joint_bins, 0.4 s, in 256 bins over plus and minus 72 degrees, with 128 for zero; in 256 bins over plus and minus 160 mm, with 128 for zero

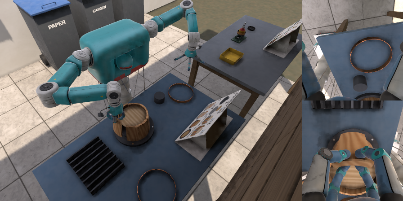R joints 79 74 -66 114 96 -95 -80, 417 -313 227, 0 -9 -100, -74 67 -6, 14, tips 0 -14 121, 15 0 121, 0 14 120, -13 0 121. L joints 75 101 -78 129 -82 75 82, 334 404 186, 0 0 -100, 78 62 0, 126, tips 0 105 99, 104 0 100, 0 -104 100, -104 0 100. Torso joints 437. Base. Camera 972 -570 1067, -48 44 -76, 67 74 1

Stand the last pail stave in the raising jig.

115 123 128 130 118 138 130 0 128 128 128 128 128 128 129 128 128 128 128 128 130 128 126 128 128 128 128 255 128 128 128 128 128 128 128 128 128 128 128 128 128 128 128 128
